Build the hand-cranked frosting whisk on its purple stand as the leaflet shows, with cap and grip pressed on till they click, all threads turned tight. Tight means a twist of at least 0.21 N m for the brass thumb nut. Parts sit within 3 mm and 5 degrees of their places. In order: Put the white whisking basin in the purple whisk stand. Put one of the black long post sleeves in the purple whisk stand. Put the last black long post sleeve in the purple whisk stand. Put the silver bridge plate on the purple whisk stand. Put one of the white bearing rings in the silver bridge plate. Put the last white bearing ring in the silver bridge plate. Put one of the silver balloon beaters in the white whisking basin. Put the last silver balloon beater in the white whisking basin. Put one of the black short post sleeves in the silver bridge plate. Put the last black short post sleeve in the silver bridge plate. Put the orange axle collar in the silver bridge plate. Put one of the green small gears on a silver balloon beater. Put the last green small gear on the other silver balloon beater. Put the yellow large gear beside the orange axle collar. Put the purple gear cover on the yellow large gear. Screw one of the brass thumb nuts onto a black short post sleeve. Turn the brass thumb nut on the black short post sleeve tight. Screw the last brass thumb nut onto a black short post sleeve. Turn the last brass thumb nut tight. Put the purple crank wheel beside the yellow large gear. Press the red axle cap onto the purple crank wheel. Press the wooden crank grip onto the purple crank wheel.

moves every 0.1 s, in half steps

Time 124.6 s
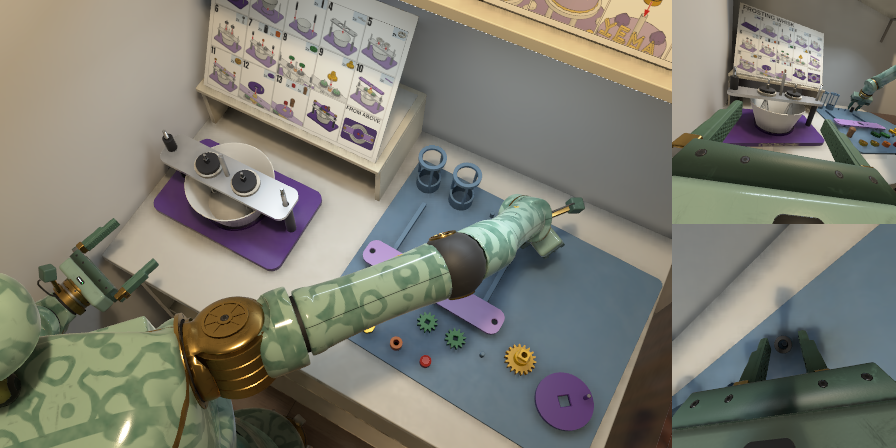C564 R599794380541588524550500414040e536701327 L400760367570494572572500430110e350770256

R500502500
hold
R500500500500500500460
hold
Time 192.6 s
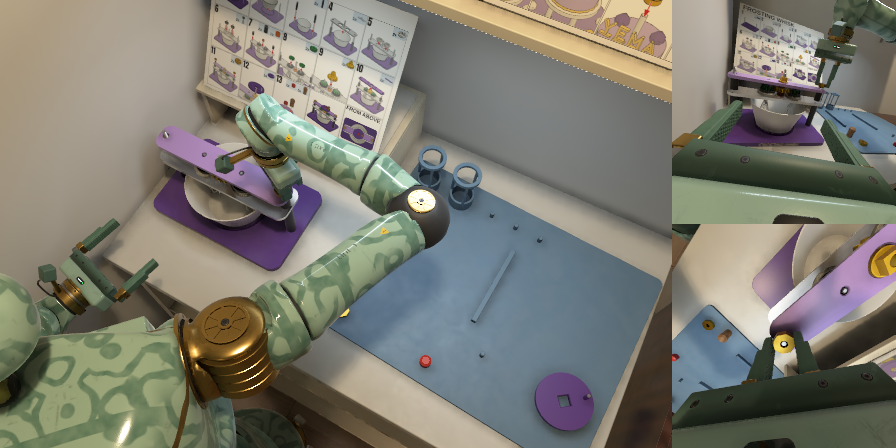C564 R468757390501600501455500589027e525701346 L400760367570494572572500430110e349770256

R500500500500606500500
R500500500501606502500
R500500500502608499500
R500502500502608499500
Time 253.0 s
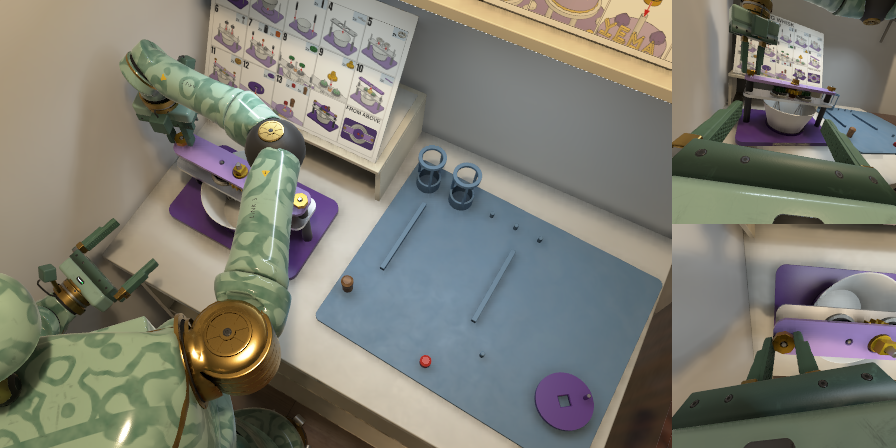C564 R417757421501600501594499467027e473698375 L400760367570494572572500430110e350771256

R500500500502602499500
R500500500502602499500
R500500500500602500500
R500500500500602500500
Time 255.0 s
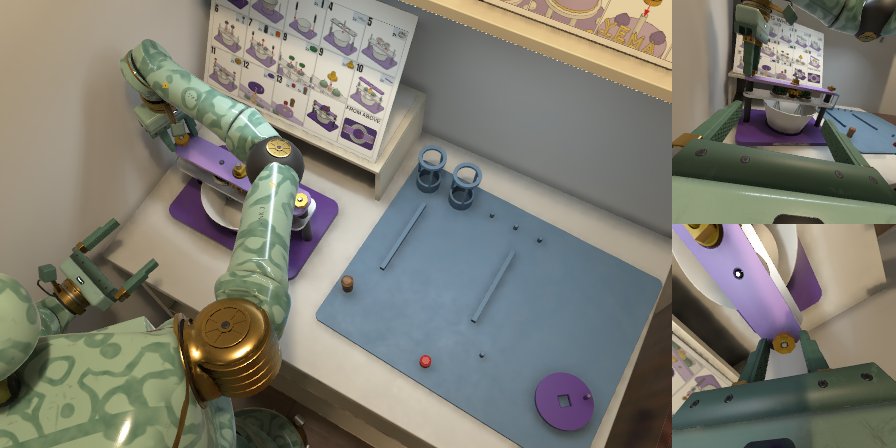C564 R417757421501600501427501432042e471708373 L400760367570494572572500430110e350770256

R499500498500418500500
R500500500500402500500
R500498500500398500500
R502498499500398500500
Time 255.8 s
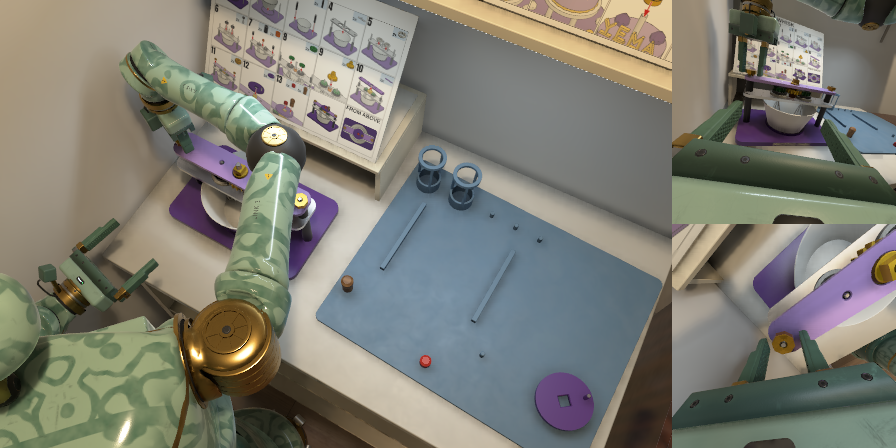C564 R417758420501600501565500424042e473701374 L400760367570494572572500430110e350770256

R500498500500398500500
R500500500500398500500
R500498500500398500500
R499498498497398499500
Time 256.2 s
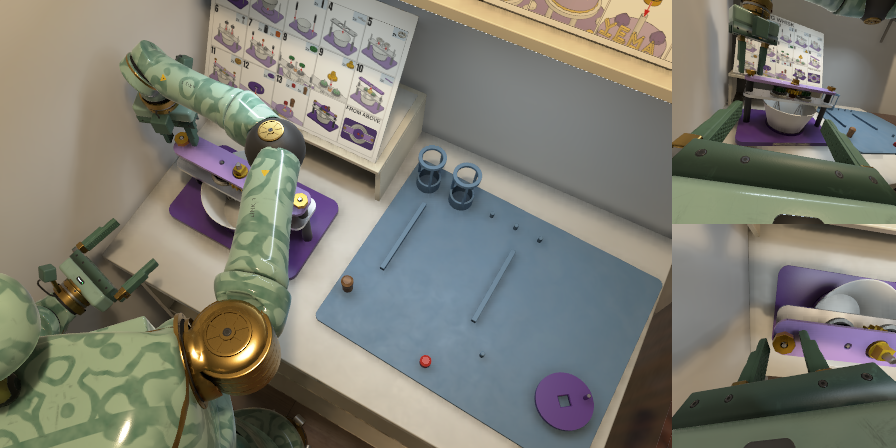C564 R417758421501600501600499492042e473698375 L400760367570494572572500430110e350770256

R499498498498398501500
R500500500500398500500
R502500499500404500500
R500498500500442500500
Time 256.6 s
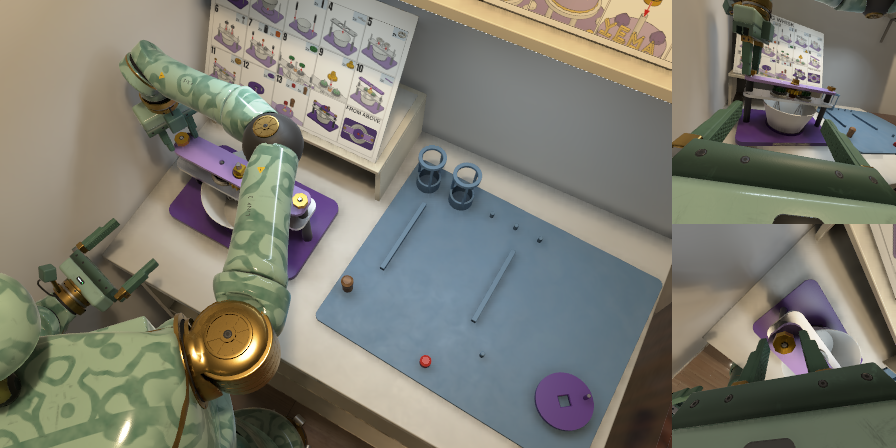C564 R417758421501600501580498560042e472695375 L400760367570494572572500430110e350770256

R500498500500480500500
hold
hold
R501498497500502500460
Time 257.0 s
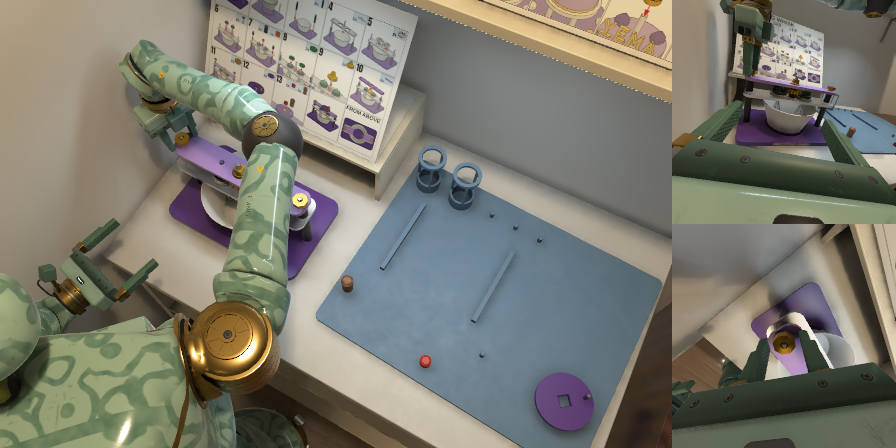C564 R417757421501600501578498563042e472694375 L400760367570494572572500430110e350770256

R501500497500502500460
R500500500500500500472
hold
R500500500500508500500
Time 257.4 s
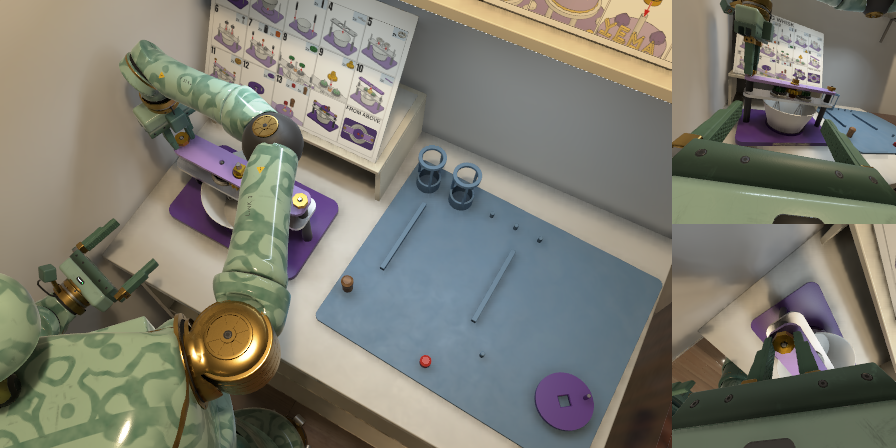C564 R417757421501600501578498562027e472694375 L400760367570494572572500430110e350770256

R500500500500544500500
R500500500500582500500
R500500500501600502500
R500500500503602501500e504520498
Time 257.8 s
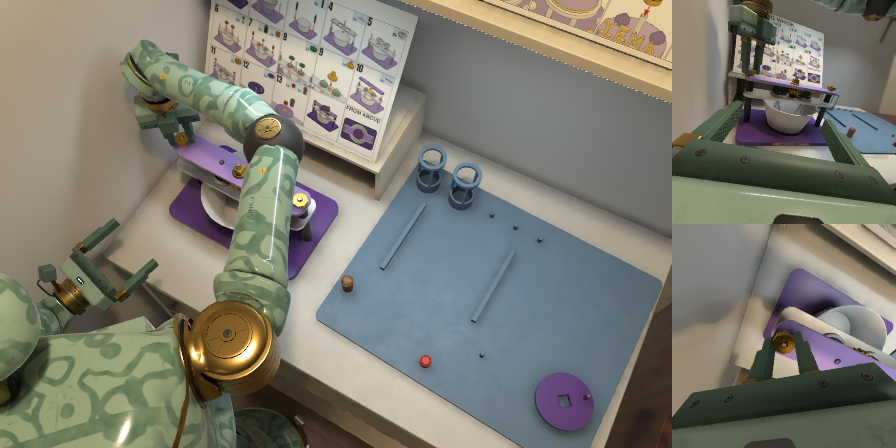C564 R417757421501600501600499505027e473696375 L399760367570494572572500430110e350770256

R500500500500602500500
R500500500500602500500
R500500500502602499500
R500500500502602499500
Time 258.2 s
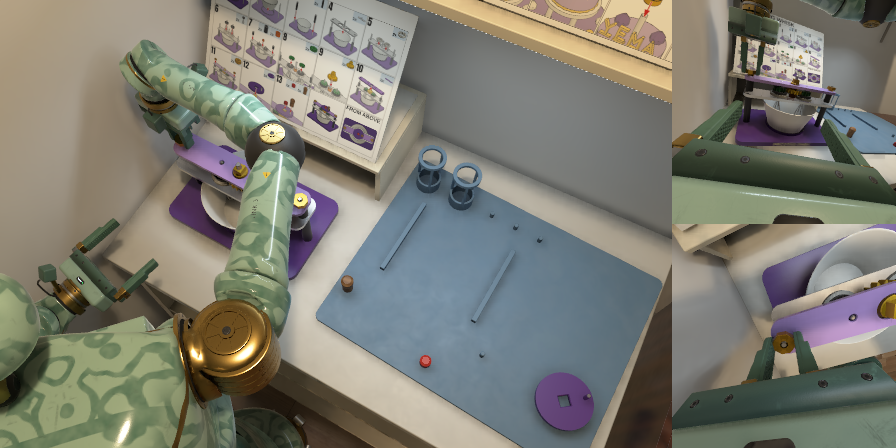C564 R417758421501600501574500433027e473700374 L400760367570494572572500430110e350770256

R500500500500602500500
R500500500500602500500
R500500500502602499500
R500500500502602499500
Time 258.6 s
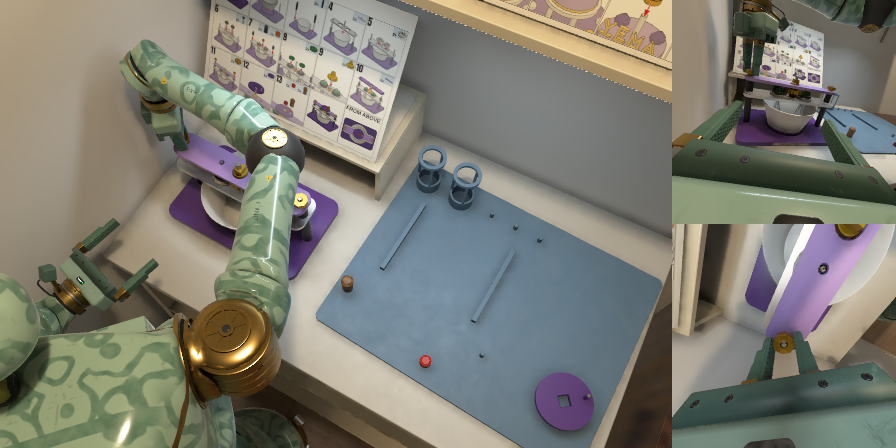C564 R417758421501600501506501400027e472703374 L400760367570494572572500430110e350770256

R500500500503602501500
R500500500503602501500
R500500500500602500500
R500500500500596500500e495526496
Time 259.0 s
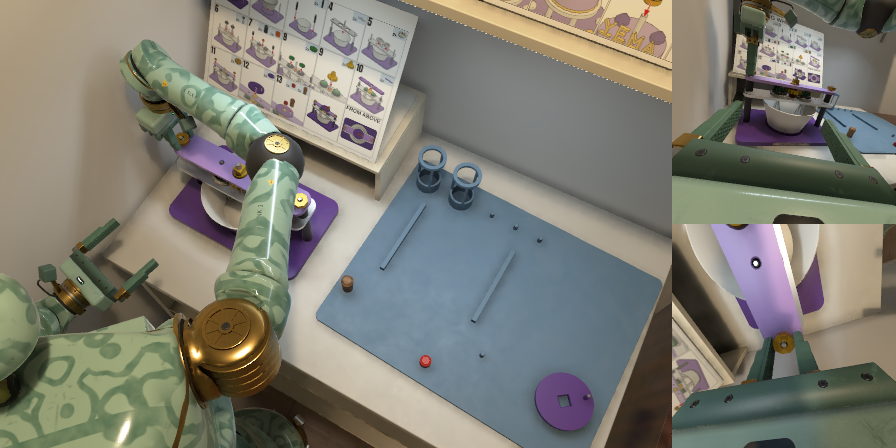C564 R417758421501600501434501425027e472706374 L400760367570494572572500430110e350770256

R500500500500560500500
hold
hold
hold
R502500499500500500515
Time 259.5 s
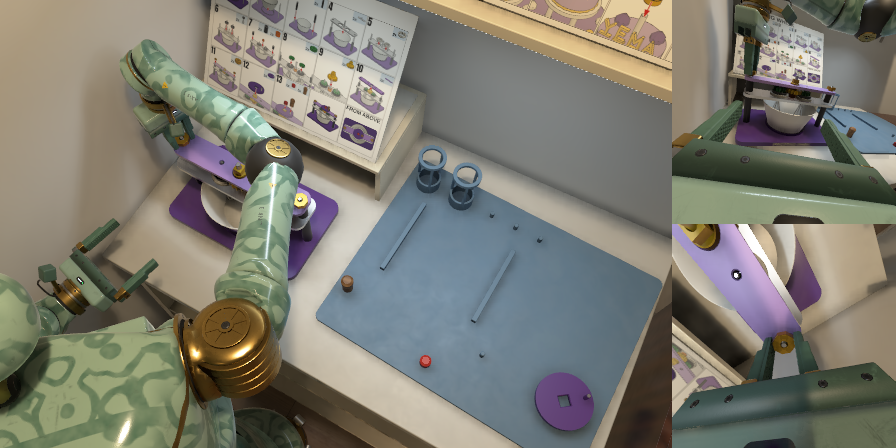C564 R417758421501600500422501438027e471708373 L400760367570494571572500430110e350770256

hold
hold
R499498498
R499498498500492500500
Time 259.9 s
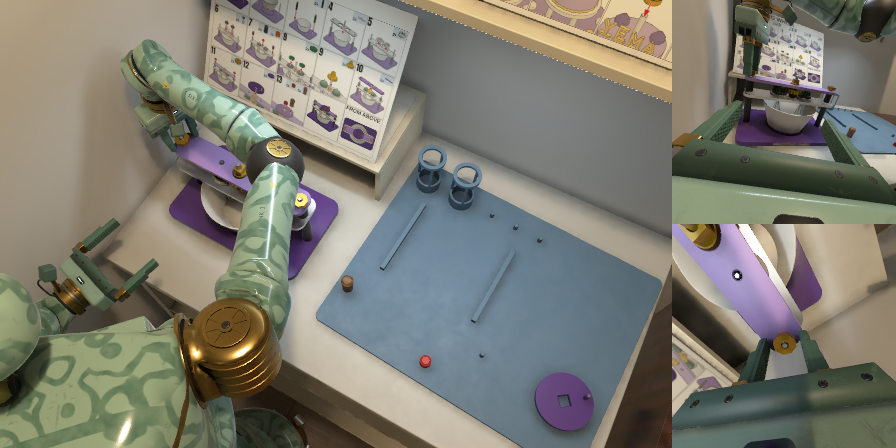C564 R418758421501600500422501438042e471709373 L400760367570494572572500430110e350770256

R499498498500456500500
R500500500500418500500
R500500500500402500500
R500498500500398500500
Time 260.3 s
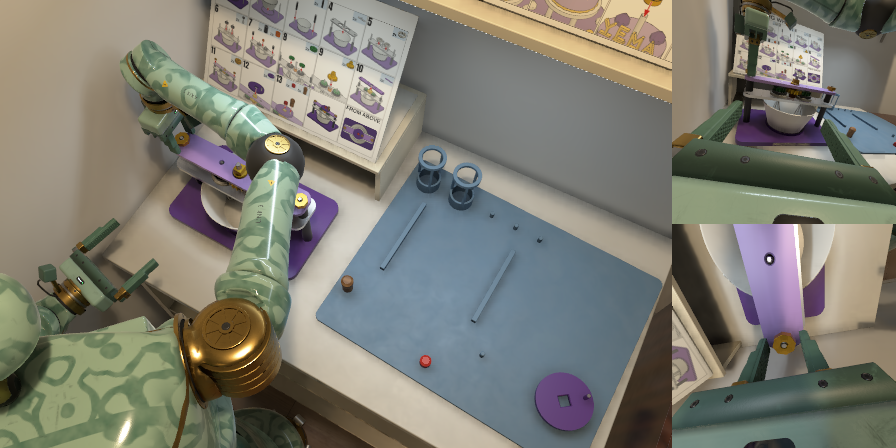C564 R417758421502600501463501407042e472706374 L400760367570494572572500430110e350770256

R499498498500398500500
R499498498500398500500
R502498499498398501500
R502498499498398501500
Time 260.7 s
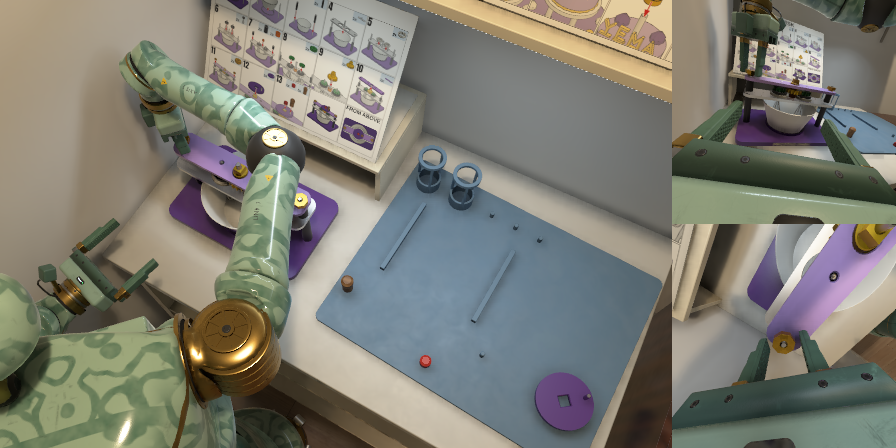C564 R417758421501600501540500408042e473702374 L400760367570494572572500430110e350770256

R500500500500398500500
R500498500500398500500
R499498498500398500500
R500498500500398500500
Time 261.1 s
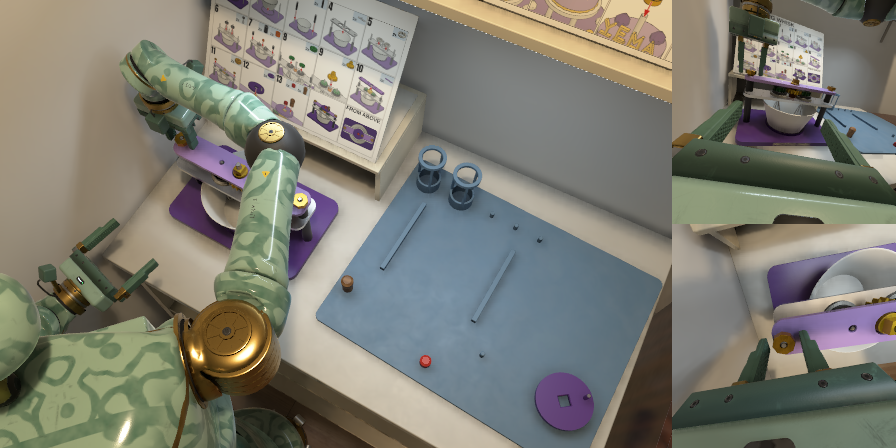C564 R417758421501600501593499463042e473698375 L400760367570494572572500430110e350770256

R500500500500398500500
R499498498500398500500
R499498498498398501500
R500498500498404501500
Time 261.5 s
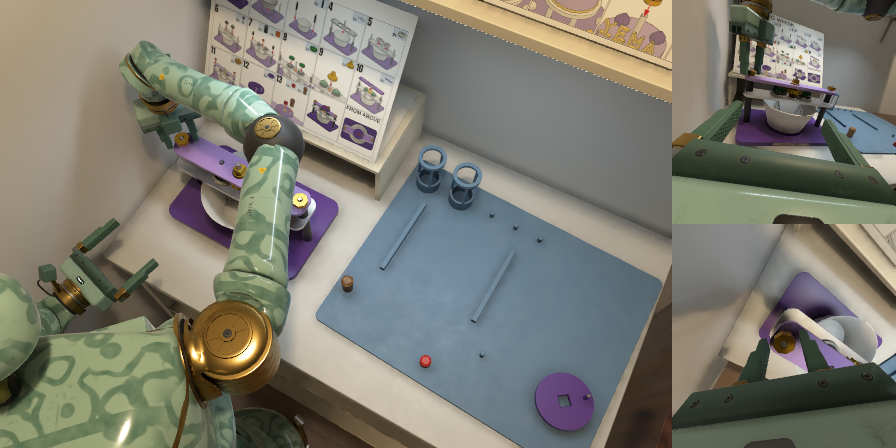C564 R417758421501600501592499540042e472695375 L400760367570494572572500430110e350770256

R500500500500442500500
R502500499500480500500
hold
hold
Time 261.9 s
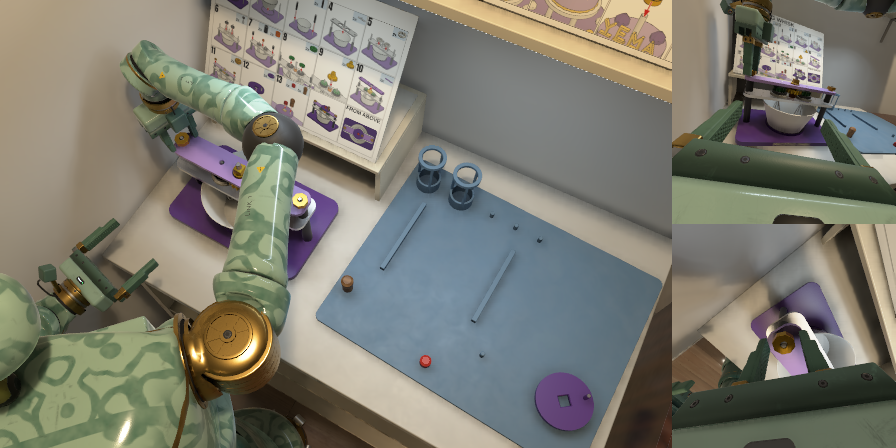C564 R417758421501600501578499563042e472694375 L400760367570494572572500430110e350770256

R499498498500502500460
R499498498500502500460
R500500500500500500460
hold
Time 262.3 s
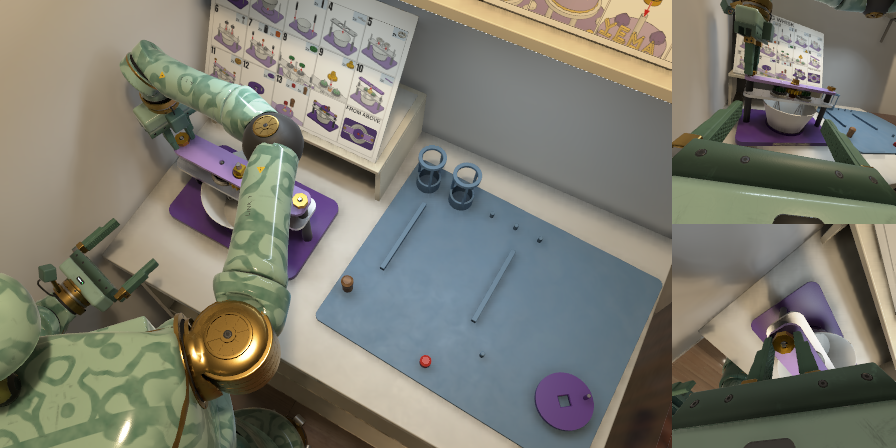C564 R417758421501600501578499562027e472694375 L400760367570494572572500430110e350770256

R500500500500506500500
R500500500500544500500
R500500500502582499500
R500500500502600499500
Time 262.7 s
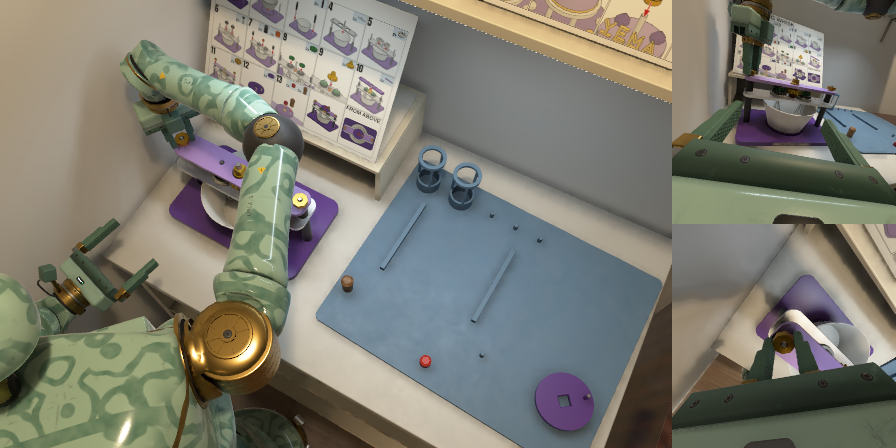C564 R417758421501600501594499534027e472695375 L400760367570494572572500430110e350770256

R500500500502602499500
R500500500502602499500e502520499
R500500500502602499500
R500500500502602499500
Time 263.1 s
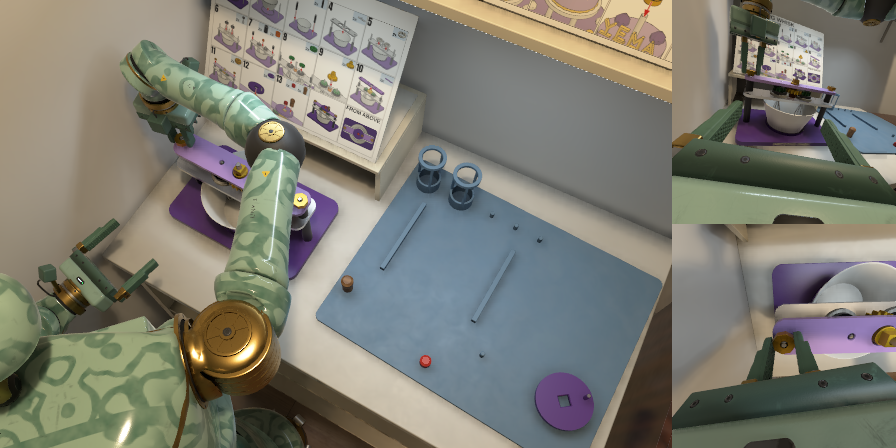C564 R417758421501600501591499458027e473699375 L399760367570494572572500430110e350771256

R500500500502602499500
R500500500502602499500
R500500500502602499500
R500500500502602499500
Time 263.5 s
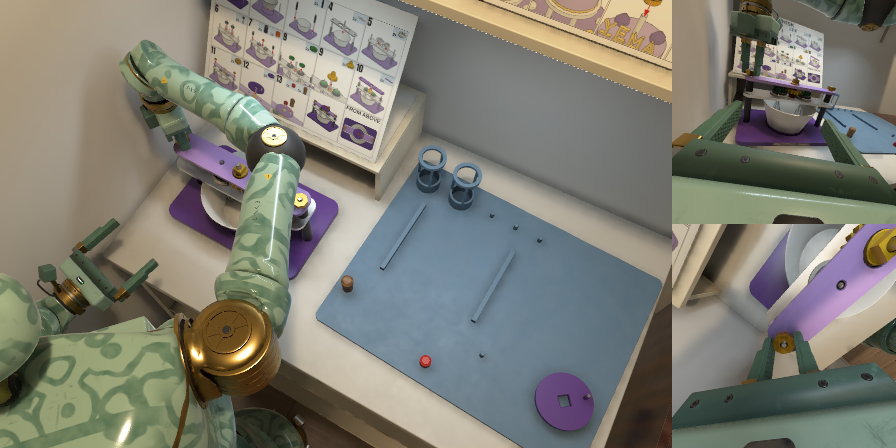C564 R417758421501600501534500406027e472702374 L400760367570494572572500430110e350771256

R500500500501602502500
R500500500501604502500
R502500499502602499500
R502500499502602499500
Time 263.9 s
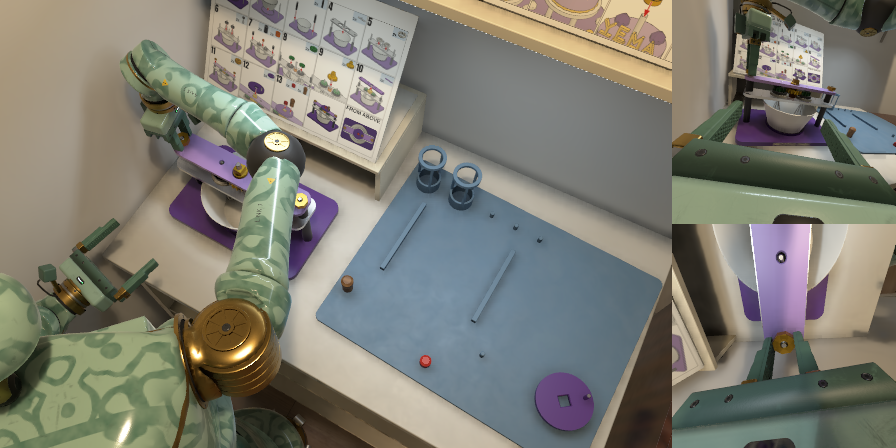C564 R417758421501600501458501409027e472705374 L399760367570494572572500430110e350771256

R502500499502596499500
R500500500500560500500
hold
hold
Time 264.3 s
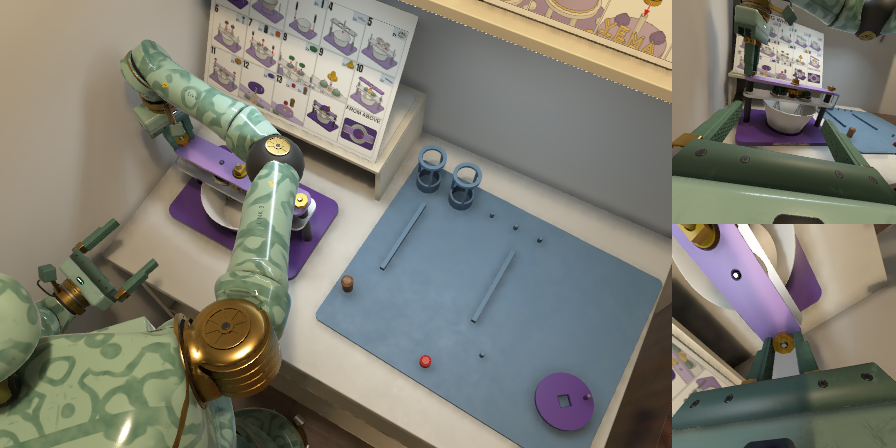C564 R417758421501600500422501438027e472707374 L400760367570494571572500430110e350771256

hold
R502500499502500499515
hold
hold
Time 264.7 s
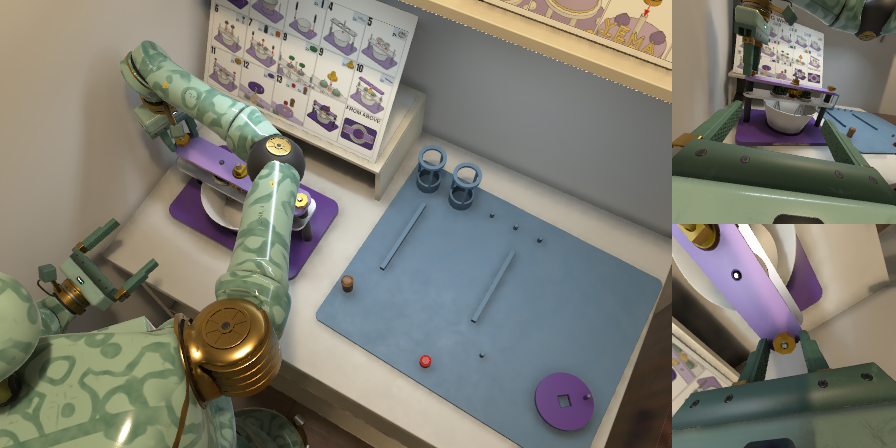C564 R418758421502600501422502438042e472707374 L400760367570494571572500430110e350771256

R499498498
R499498498500476500500
R499498498498434501500
R500498500498406501500
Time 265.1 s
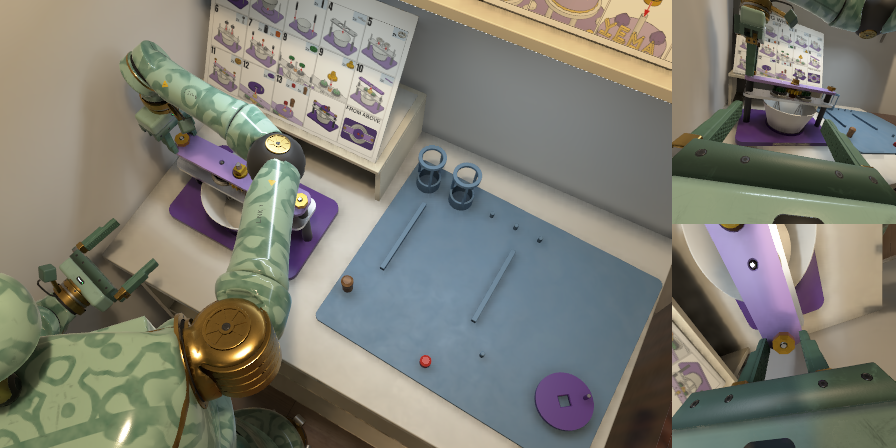C564 R417758421501600501446501416042e472706374 L400760367570494572572500430110e350771256

R500500500500400500500
R500500500500398500500
R501498497500398500500
R499498498500398500500e502490499
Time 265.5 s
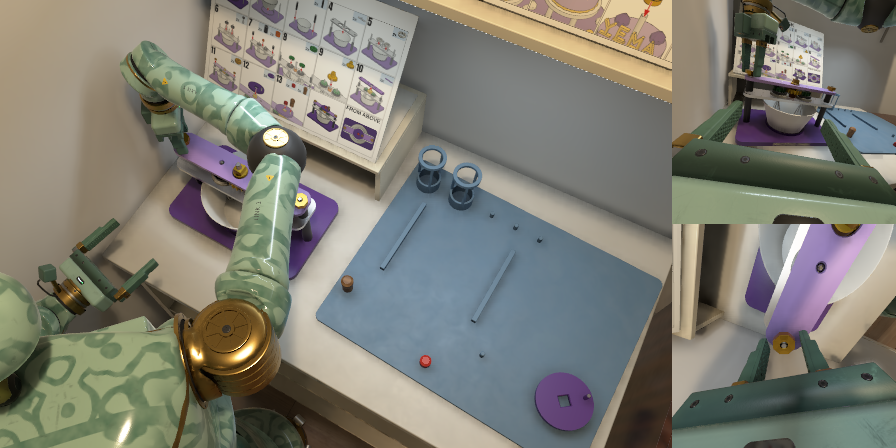C564 R417758421501600501521501402042e473702374 L400760367570494571572500430110e350771256

R499498498500398500500
R500500500500398500500
R500500500500398500500
R500498500500398500500
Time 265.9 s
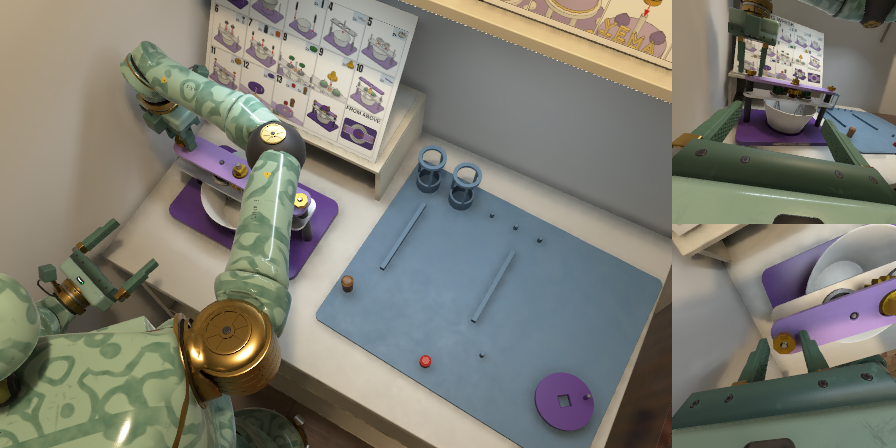C564 R417758421501600501584500446042e473700374 L400760367570494572572500430110e350770256

R501498497499398498500
R501498497499398498500
R500498500498398501500
R500498500498398501500
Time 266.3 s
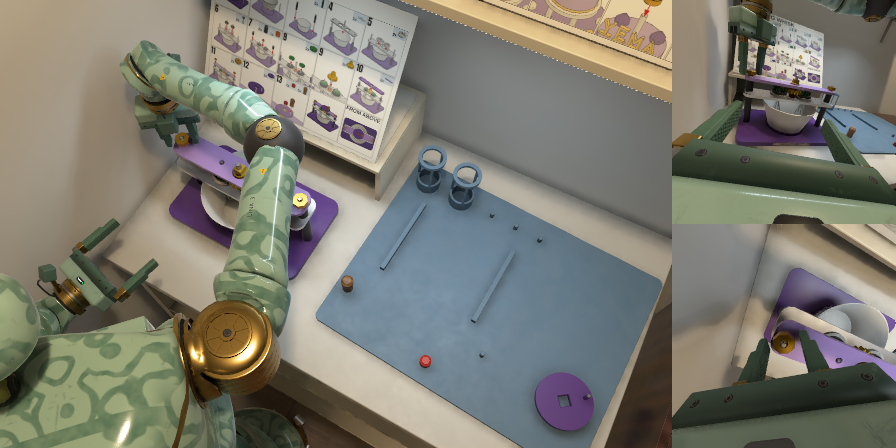C564 R417758421501600501598499521042e473696375 L400760367570494572572500430110e350770256

R500500500500398500500
R500498500500420500500
R499498498500462500500
hold
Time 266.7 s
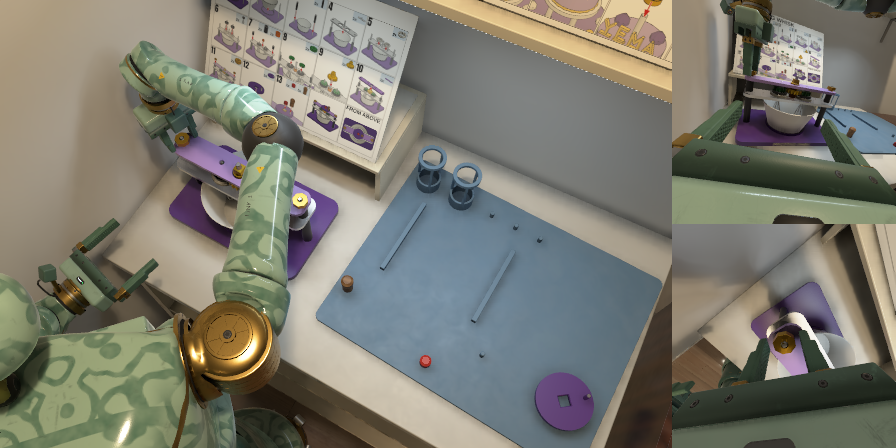C564 R417758420501600501578498563042e472694375 L400760367570494572572500430110e350770256

hold
hold
R500500500500500500460
R500500500500500500460
R499498498500500500472
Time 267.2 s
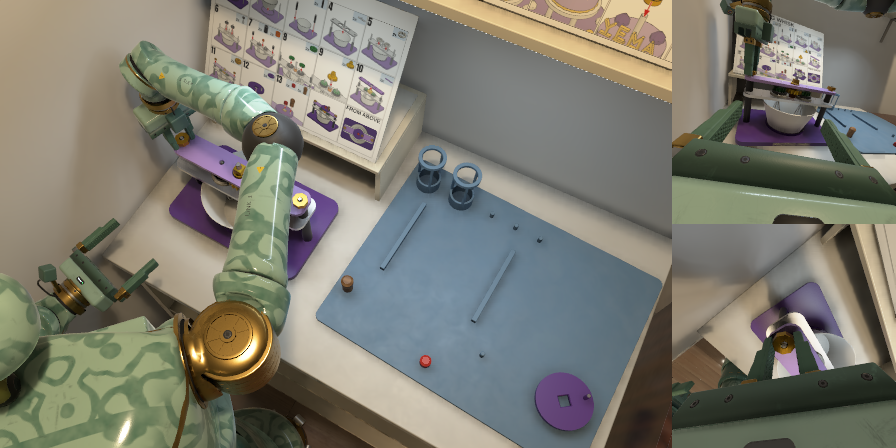C564 R417758421501600501578498563027e472694375 L400760367570494572572500430110e350770256

hold
R499498498500524500500
R500500500500566500500
R500500500501594502500
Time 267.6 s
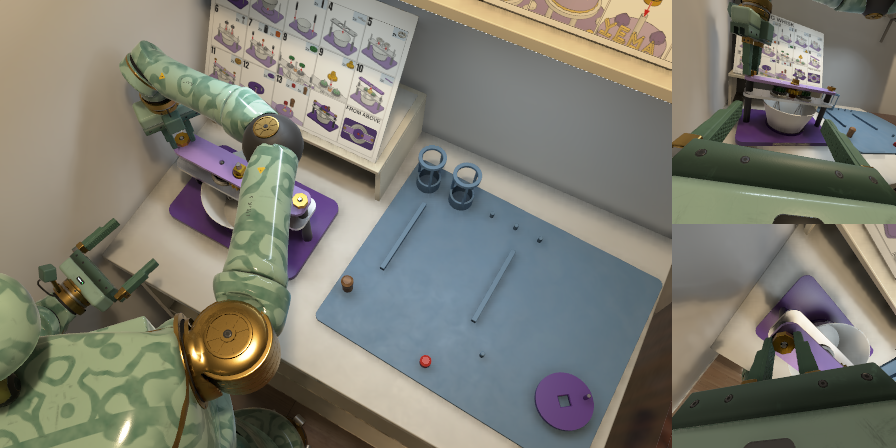C564 R417758421501600501594498534027e472695375 L400760367570494572572500430110e350770256

R500500500501602502500
R500500500500602500500e502520499
R499500498500602500500
R499500498500602500500
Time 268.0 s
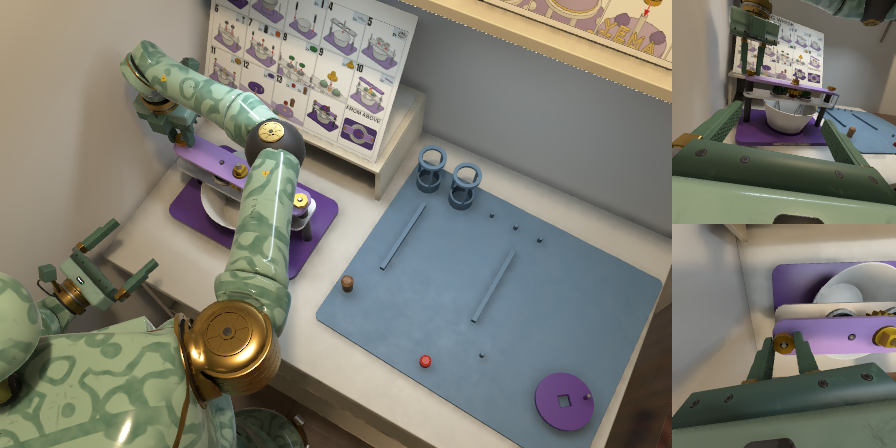C564 R417758421501600501591499458027e473699375 L400760367570494571572500430110e350771256

R499500498502602499500
R500500500502602499500
R500500500500602500500
R500500500501602502500
